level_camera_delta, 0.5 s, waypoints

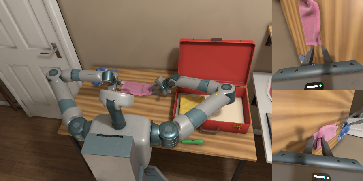R -25 1248 1192, -62 70 36, -60 -72 35, 31. L -268 1203 1211, 10 86 49, -20 50 -84, 34. Base. Camera 2050, -8 72 69, 99 11 0

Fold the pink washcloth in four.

R487509507500500500500 L500500500500500500500 B500500500
